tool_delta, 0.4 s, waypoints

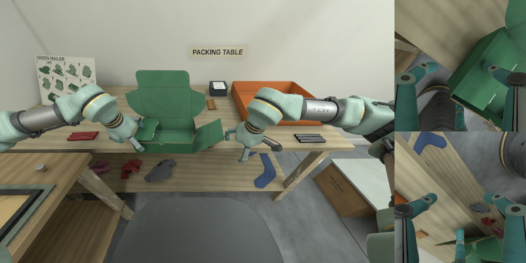R 171 395 347, 0 95 31, -93 11 -34, 96, tips 0 -56 147, 49 28 146, -48 28 147. L -262 391 389, 0 92 39, 33 -37 87, 96, tips 0 56 147, 48 -28 147, -49 -29 146. Base. Head 0 42. Camera 458, 0 67 74, 100 0 0

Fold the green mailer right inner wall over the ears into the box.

R468553466500500500501t500500500i500500500m500501500 L495504503503499502499t500499500i501500500m501502500 B500500500 E501500
